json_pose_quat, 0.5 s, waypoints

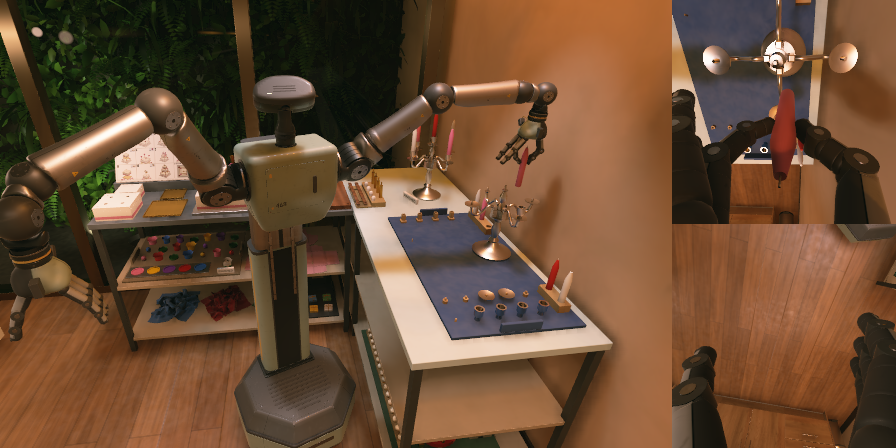R 439 -630 361, 0 0 -100, 0 100 0, 126, tips 0 -75 145, 23 74 147, 0 74 147, -23 74 147. L 308 817 434, -5 -2 -100, 42 91 -4, 14, tips 0 17 144, 23 -85 143, 0 -15 146, -23 -88 141. Base. Camera 1221 -414 914, -78 40 -48, 45 89 1
{"right": {"position": [0.439, -0.630, 0.361], "rotation": [0.001, 0.000, -1.000, 0.000], "gripper": 0.126, "thumb": [0.000, -0.075, 0.145], "index": [0.023, 0.074, 0.147], "middle": [0.000, 0.074, 0.147], "ring": [-0.023, 0.074, 0.147]}, "left": {"position": [0.308, 0.817, 0.434], "rotation": [0.023, -0.217, -0.976, 0.016], "gripper": 0.014, "thumb": [0.000, 0.017, 0.144], "index": [0.023, -0.085, 0.143], "middle": [0.000, -0.015, 0.146], "ring": [-0.023, -0.088, 0.141]}, "base": [0.000, 0.000, 0.000]}

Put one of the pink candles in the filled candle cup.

{"right": {"position": [0.439, -0.631, 0.360], "rotation": [0.000, 0.000, -1.000, 0.000]}, "left": {"position": [0.385, 0.770, 0.412], "rotation": [0.022, -0.180, -0.983, 0.020], "gripper": 0.000, "thumb": [0.000, -0.003, 0.134], "middle": [0.000, 0.016, 0.129], "ring": [-0.023, -0.089, 0.140]}}
